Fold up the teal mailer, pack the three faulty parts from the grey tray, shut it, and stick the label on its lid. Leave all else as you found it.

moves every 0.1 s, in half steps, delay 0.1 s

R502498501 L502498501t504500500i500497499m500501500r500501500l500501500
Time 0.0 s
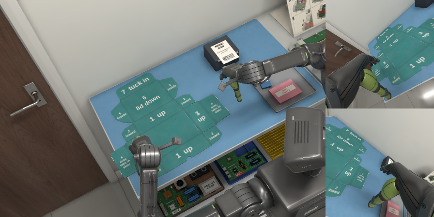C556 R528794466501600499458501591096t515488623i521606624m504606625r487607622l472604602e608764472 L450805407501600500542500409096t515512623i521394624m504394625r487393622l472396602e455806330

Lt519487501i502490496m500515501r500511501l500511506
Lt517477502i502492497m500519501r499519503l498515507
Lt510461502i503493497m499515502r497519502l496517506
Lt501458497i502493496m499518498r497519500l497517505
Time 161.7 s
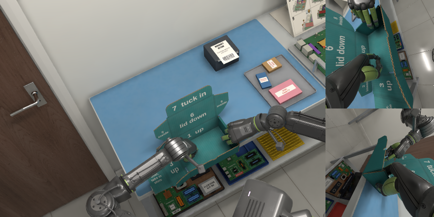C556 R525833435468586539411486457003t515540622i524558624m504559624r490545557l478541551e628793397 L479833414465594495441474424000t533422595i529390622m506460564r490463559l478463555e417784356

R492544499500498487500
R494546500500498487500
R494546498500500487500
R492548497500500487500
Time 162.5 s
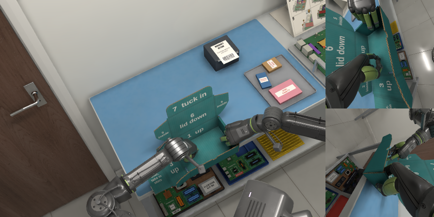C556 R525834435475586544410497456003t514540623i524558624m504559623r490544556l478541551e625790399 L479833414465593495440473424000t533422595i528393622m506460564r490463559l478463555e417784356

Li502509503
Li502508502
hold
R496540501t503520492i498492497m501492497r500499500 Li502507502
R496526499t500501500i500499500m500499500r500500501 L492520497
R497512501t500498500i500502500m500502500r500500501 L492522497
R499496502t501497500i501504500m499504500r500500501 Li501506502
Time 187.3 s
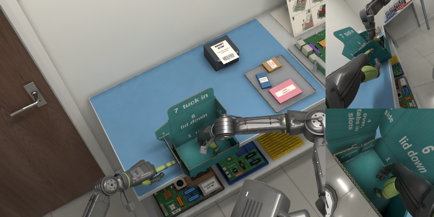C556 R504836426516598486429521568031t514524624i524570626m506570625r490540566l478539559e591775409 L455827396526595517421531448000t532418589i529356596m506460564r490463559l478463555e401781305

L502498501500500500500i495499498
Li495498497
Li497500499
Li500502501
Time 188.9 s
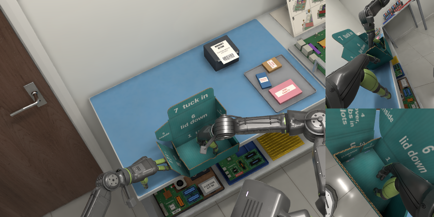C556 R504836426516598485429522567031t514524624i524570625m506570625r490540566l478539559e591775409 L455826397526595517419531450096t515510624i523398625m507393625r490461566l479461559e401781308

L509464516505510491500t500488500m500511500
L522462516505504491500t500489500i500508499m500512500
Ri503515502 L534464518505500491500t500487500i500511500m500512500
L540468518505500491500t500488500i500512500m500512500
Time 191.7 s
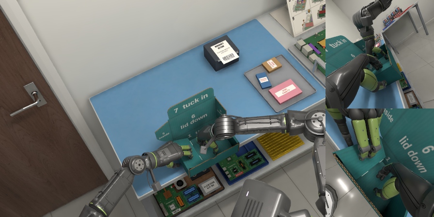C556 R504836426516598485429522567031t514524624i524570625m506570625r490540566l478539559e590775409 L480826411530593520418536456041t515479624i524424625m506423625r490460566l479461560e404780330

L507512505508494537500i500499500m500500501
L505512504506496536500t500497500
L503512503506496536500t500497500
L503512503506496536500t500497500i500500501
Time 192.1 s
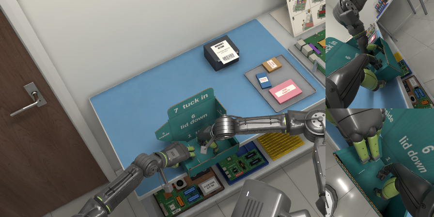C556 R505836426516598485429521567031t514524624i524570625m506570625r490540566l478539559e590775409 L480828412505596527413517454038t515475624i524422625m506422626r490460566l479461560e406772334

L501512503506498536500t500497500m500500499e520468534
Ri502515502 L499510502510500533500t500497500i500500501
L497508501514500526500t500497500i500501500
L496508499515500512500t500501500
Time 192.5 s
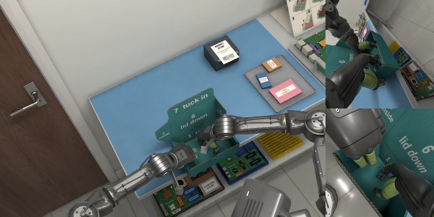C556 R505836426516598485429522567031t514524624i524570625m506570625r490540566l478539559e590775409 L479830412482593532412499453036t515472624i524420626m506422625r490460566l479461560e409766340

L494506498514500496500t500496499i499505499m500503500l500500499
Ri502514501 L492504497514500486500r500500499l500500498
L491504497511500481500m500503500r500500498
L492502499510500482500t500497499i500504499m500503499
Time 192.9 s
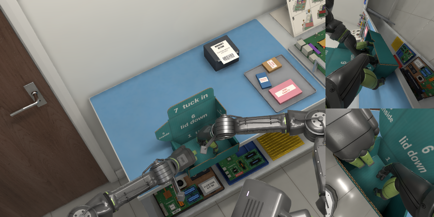C556 R505836426516598485429521567031t514524624i524570626m506570625r490540566l478539559e590775409 L478831412480588543412503453031t515468624i524420625m506423625r490460565l478461559e407770337

L494500500510500484500t500497499i500505500m500504499r500500498l501499499
L496498499506500489500t500496499i500505500m500505499
Lt501496499l500500499
Lt501495499i499505499m500505499r499499499l500500499
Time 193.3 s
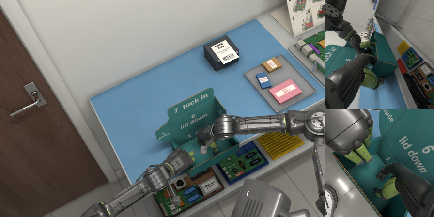C556 R504836426516598485429521567031t514524624i524570625m506570625r490540566l478539559e590775409 L477832412490587548413515454026t515465623i524423625m507424625r490460563l479460557e404774331

Lt501495499i499506499m500506499l500500499
Lt500495498m500506498r500500499
Lt500495498i500506499m499507498r500500499
Lt500494498i500507499m499507498l500500499
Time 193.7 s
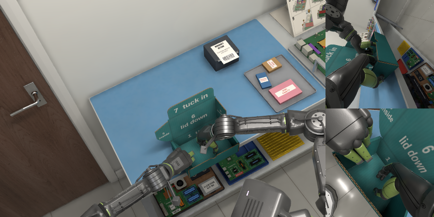C556 R504836426516598485429521567031t514524624i524570625m506570625r490540566l478539559e590775409 L477832412490587549413516454019t516460622i523425625m507426625r490459562l479460556e404774331

Ri502515502 Lt501493498m499508498
Lt501492497i499507499r500500499
Lt501490497i499508499m500508498
Lt501489496i499509499m500509498r500499499l501500499
L499504502t501488496m500510498
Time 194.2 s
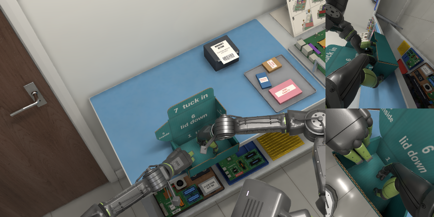C556 R504836426516598485429521567031t514524624i524570625m506570625r490540566l478539559e590775409 L477832412490587549413516454017t516459621i523427625m506427624r490459561l478460555e404774331

L501508503t501487494i499510498m500511497
L501512503497500501500t502485494i499511498r500500499
L501514503t503484493m500511497l500499499
L501512503t503482493i499511498m500511497
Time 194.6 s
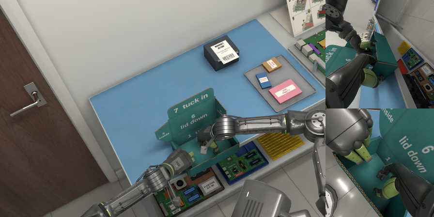C556 R505836426516598486429521568031t514524624i524570626m506570625r490540566l478539559e590775409 L478832412490587549413516454016t515460622i523428625m506429625r490459560l479460554e404774331

L501510503t503481492m500512497
Lt504480491i499512497m500512496
L499508502
Lt504478490i500513497m499513496r500499499
Ri503514501 Lt504477489l500500499
hold
Lt504475487i499514496m500514495r500500499
hold
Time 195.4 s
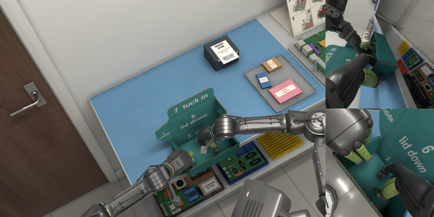C556 R505836426516598486430521568031t514524624i524570625m506570625r490540566l478539559e590775409 L478832412490587549413516454015t515459622i523428625m506429625r490458558l478459553e404774331

Lt505474486i498516496m500515495
L501508503t505473486m500516495
Ri502513501 Lt505472485i498517496m500516494r499499499l500499499
hold
L501506503501500498500t505470483i499518495m499517493
Ri502513502 L499502502502500494500
L499500502503500492500t506468482i499519495m499518493r500500499
L499500502503500492500
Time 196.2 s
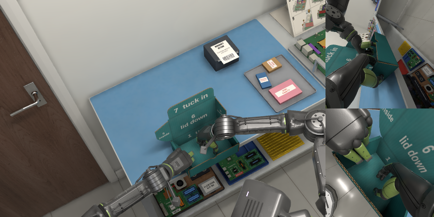C556 R505836426516598486430522568031t514524624i524570625m506570625r490540566l478539559e590775409 L478832412492586550413518454015t515459622i523429625m506429625r489457557l478458552e404775330

L499498502505500491500t506468480i498519494m500519492l501500499
L499498502505500491500
L501498503505500491500
L504496501505500491500
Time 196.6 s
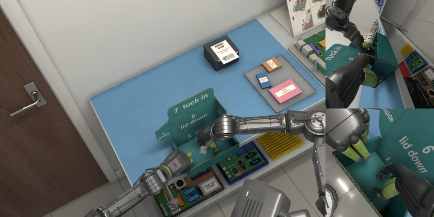C556 R504836426516598485429522568031t514524624i524570625m506570625r490540566l478539559e590775409 L477832412496585552414524455011t516457621i523432625m507431624r490457557l478458551e403777327

L506496502t505469482m498516494
L508494503501500496500
Ri502514503 L508496503
hold
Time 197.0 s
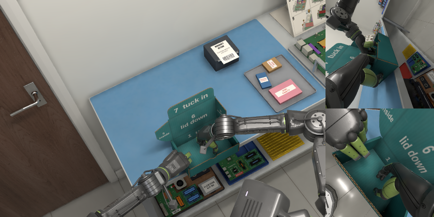C556 R504836426516598486430522568031t514524624i524569625m506570625r490540566l478539559e591775409 L477832412499584554415528455004t516454620i523437623m506434623r490457556l478458551e403778326

hold
Ri502515501
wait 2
L507498505500500500500
L507504505498500506500
Ri503515501 L507510505495502509500
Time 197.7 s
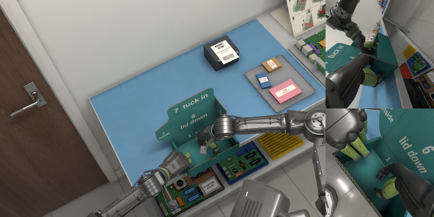C556 R504836426516598486429521568031t514524624i523570626m506570625r490540566l478539559e591775409 L477832412499584554416528454004t515454620i523437623m505434624r490457556l478458551e403779326

L507516505493502508500
L507520505493500508500
L505526504492500510500t505472483i499514496m500517493r500499500
L505532504490500511500
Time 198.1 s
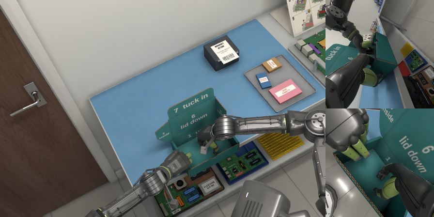C556 R505836426516598486430521568031t514524624i524571625m506570625r490540566l478539559e591775409 L477833412495585552414523455003t515454620i523436623m505434624r490458556l478458551e403777328

L505536504487500512500
Ri503512502 L505538504487500512500
L505540504487500512500
L503542503486500514500
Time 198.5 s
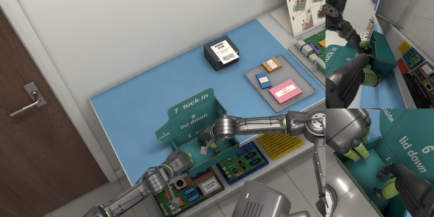C556 R505836425516598486430521568032t514524624i524571625m506570625r490540566l478539559e591775409 L477833412489586550413516454003t515453620i523436624m506434623r491457554l478458551e404776331

L503544503484500516500
Ri503512501 L504544501485500514500
Ri503511501
hold
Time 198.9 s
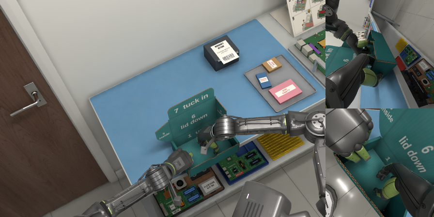C556 R505836425516598486430521568032t514524624i524571626m506570625r490540566l478539559e591775409 L477832412483586548412508453003t515454620i523436624m506435623r491457553l478458551e405774334

Ri502511501
Ri502511501
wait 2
R503506499i502510501 L502532501492500504500t504474485i498513496m500515494
R503496497 L501520503495500502500t503479489i499510497m500512496
R503484499 L501508503497500503500t503483492i499508498m500510497
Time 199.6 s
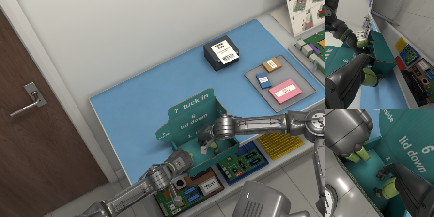C556 R505836425517597485430522568033t514524624i524573626m506570625r490540566l478539559e591775409 L477832412483586548412508453003t515454620i523436624m507435623r491457554l478458551e405774334

R503478503i501505501 L502498507499500502500t503485493i499506498m499509497
R508482524i499494500e503488499 L508496526t502487494i499505498m499508497
R513490547i498491499e500496500 L513498547t501488494m499507497
R514496556i498491499e500502500 L516498557t501487495i499506498m500508497
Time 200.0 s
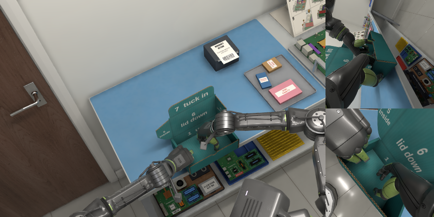C556 R506833429518597484430524567034t514524624i525577627m506570625r490540566l478539559e591773409 L478832416483586548412508454004t516454621i523435624m506434624r490457556l478458551e406773335

R514498556 L516496557502500501500t501489496m500508498
R513498553 L516496552m500507498
R512498549 L514498550t500490496
R509510529 L508498531
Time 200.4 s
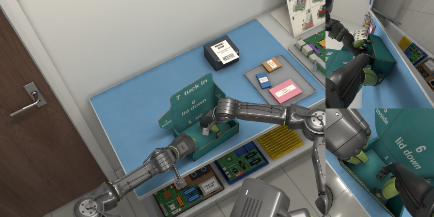C556 R508832440518597484430524567031t514524624i523570626m506570625r490540566l478539559e590774409 L480832427483586548412508454004t516454621i523434624m506435624r490457556l478458551e411772346

R506522508 Li500507499
R503526499
R501524498 L503498497
R503518497 Lt499489495
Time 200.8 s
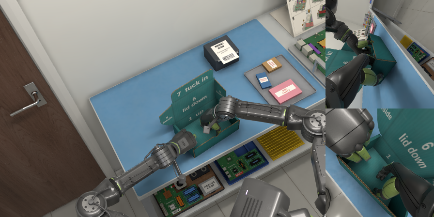C556 R509836444517597485430523567030t514524624i523569625m506570625r490540566l478539559e590776409 L481832431482586548412508454005t516454621i523434625m506435624r490457556l478458551e413772349

Ri501504500
Ri501505501
hold
Ri501506502
Ri501507502
Ri502508502 L503498497
Ri502509502m500502502
hold
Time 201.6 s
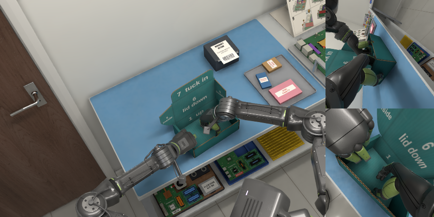C556 R509836445516598486429522567029t514524624i523566625m507569625r490540566l478539559e590777409 L481832431483586548412508453005t516454621i523435625m506435625r490457556l478458551e413772349

R506516496i502510502m500503502
Ri502511502
hold
Ri502512502 Lt501479489i499513496m500513495
Ri502513502m499504502 Lt503469481i498518493m499518492e495524496
Lt503469480i498519493m499518491e492548493
Ri502514502 Lt503468480m499518491e492554493
Ri502515502 Le498554493
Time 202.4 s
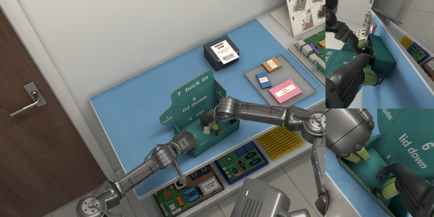C556 R509836445516598486429522567029t514524624i523567625m506569625r490540566l478539559e590777409 L481832431483586548412508453003t516454621i523436625m506435624r490457556l478458551e412777348

Ri502515502m500505502 L501498496499500502500e498554493
Ri502515502 Le502554494
Le504552495
Le506550496
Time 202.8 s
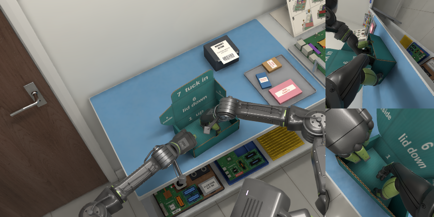C556 R509836445516598486429522567030t514524624i524569625m506570625r490540566l478539559e590777409 L482832431483586548412508453003t516453621i524435625m506435624r490457556l478458551e411788347

Ri502515502m501504501 Le510554497
Le512556496
Le516556497
Ri502515502m501504501 L503500497499502502500e520558498
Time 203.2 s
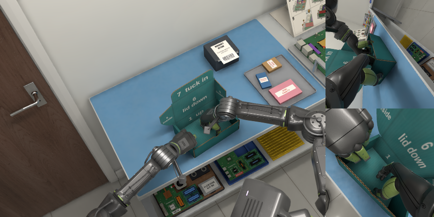C556 R509836445516598486429521567030t514524624i524569625m506570625r490540566l478539559e590777409 L482832431483586548412509453003t515453621i524435625m506435624r490457556l478458551e413800346

Le523558500
Ri502516502 Le528560499
Le532560499
Lt502477487i498514495m499513494e532554501
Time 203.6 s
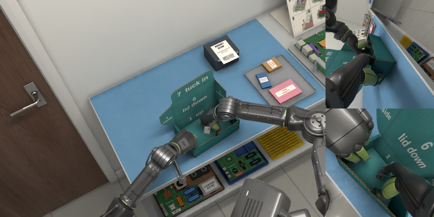C556 R509836445516598486429521567031t514524624i524569625m507571625r490540566l478539559e590777409 L482832431483586548412508453003t515453621i524435625m506435624r490457556l478458551e418813345

Rm500503501 Lt500493497i499504499m500504499
L501500498t500501500i500499500m500499500
Ri502516502 Lt500503500i500497500m500497500
R503518497m500502501 Lt500507500i500495500m500495500
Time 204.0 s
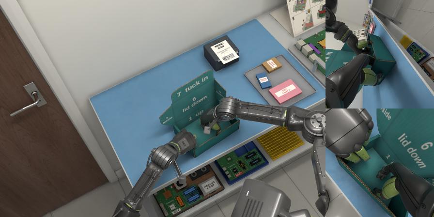C556 R509836444516598486429521567031t514524624i524569625m507571625r490540566l478539559e590777409 L482832431483586548412508453005t515455622i524434625m506434625r490457556l478458551e422819345

Ri502516502 Lt500518502i500492500m500492500r500500503l500501501
Lt500518502i500494500m500495500r500502506l501502505
Rm500501501 Lt500512502i500500501m500501500r500504505l500501504
Lt500505501i500505500m500504500r500502505l500501503
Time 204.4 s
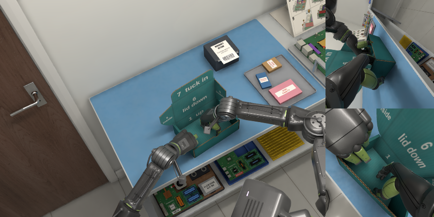C556 R509836444516598486429521567031t514524624i524569626m507571626r490540566l478539559e590777409 L482832430483586548412508454028t515470623i524426625m506427625r490457559l478459553e422819345

Ri502517501 L499500502i500505500r500499503l501502503
Rm500501500 L499496502t500501500r500499503l501502503
L502482501r500500502
Rm499500500 L502466501l500500501
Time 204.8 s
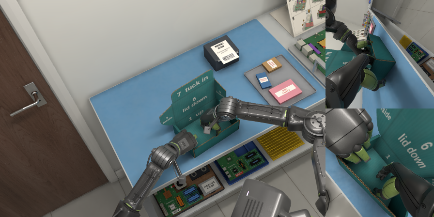C556 R509836444516598486429521567031t514524624i524569626m506571626r490540566l478539559e590777409 L481832431483586548412508453029t515475624i524431625m506430625r490459564l479461557e422819346

L502458501r500501501l500499501
L500458500498498499500
L503458499488494492500l500499501
Rm501500500 L505458498477490481500
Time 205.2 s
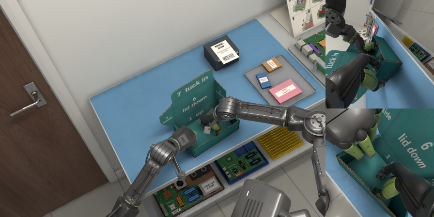C556 R509836444516598486429521567031t514524624i523569625m506571626r490540566l478539559e590777409 L482824431483586547412508453029t515475624i524431625m506431625r490460566l479461559e422816349

L508456496472490477500
L499458496476490479500
Ri503518501m500499500 L475472493488492474500
L453484490500492470500e478520454
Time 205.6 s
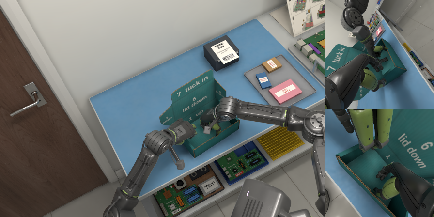C556 R509836444516598485429521567031t514524624i524569625m506571625r490540566l478539559e590777409 L483815429493595530417511445029t515475624i524431625m506431625r490460566l479461559e424811355

L440490490507492468500
L441488492509492469500
L443490493507492468500
L444490491506494470500
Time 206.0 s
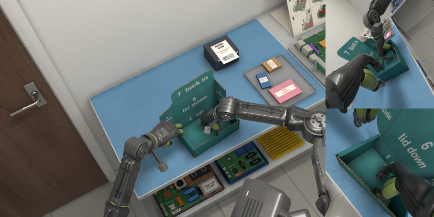C556 R509836444516598486429522567030t514524624i524570625m506570625r490540566l478539559e590777409 L472812427514594532426531441029t515475624i524431625m506431625r490460566l479461559e418815343

Ri502518502 L444490491506494470500
L446488498506492470500
L445486523511490476500
L445484548513488481500
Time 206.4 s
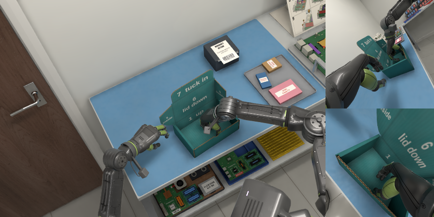C556 R509836444516598485429522567031t514524624i524570625m506570625r490540566l478539559e590777409 L460809426533586538439550439029t515475624i524431625m506431625r490460566l479461559e415819332

L445484566514486486500
L457484568515486488500
Ri503518502 L508490560
L556498541
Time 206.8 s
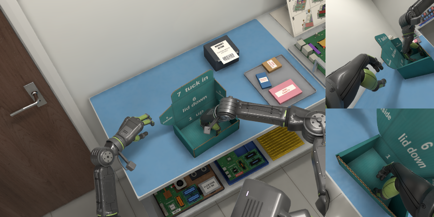C556 R509836444516598485429522567030t514524624i523569625m506570625r490540566l478539559e590777409 L449806439540577550452564440029t515475624i524431625m506431625r490460566l479461559e419821338

L558500499
L540502459500504500500
L530506445500508500500
Ri503519501 L536510451500510500500
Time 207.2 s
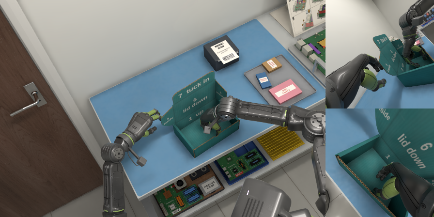C556 R509836445516598485429521567030t514524624i524569626m506570625r490540566l478539559e590777409 L458806440540576550452564441029t515475624i524431625m506431625r490460566l479461559e421823339

L546508465
L557504478
Ri503520501 L565500491500498500500
L564494504500494500500
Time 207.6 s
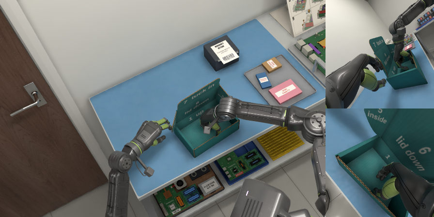C556 R509836445516598485429522567030t514524624i524569625m506570625r490540566l478539559e590777409 L467807432542576549450565442029t515475624i523432625m506431625r490460566l479461559e421826334

L552492514500484500500
L541494521500474500500
L536496523500470500500i501498501
L533496526500470500500m500499501
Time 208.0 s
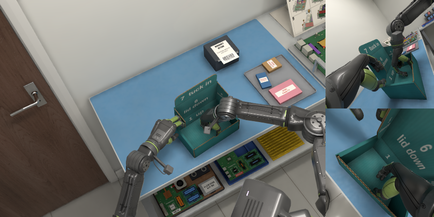C556 R509836444516598486429522567031t514524624i524570625m506570625r490540566l478539559e590777409 L478806434536576554457565437028t515475624i524432625m506432625r490460566l479461559e424828337

L527496533500468500500
L521496537499468502500
L516496538499468502500
Ri502519501 L512498538500468500500m501498501
